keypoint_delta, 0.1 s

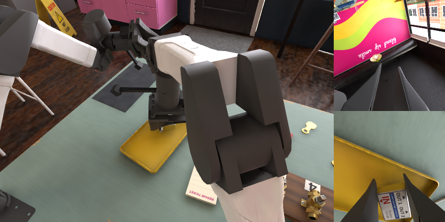R -60 454 389, -4 100 8, -2 -8 100, 44. L -18 326 588, 99 -10 -12, 6 -49 87, 26. Camera 485, -3 73 69, 100 4 0

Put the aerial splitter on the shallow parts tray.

R499507500500498513500499492 L500500500
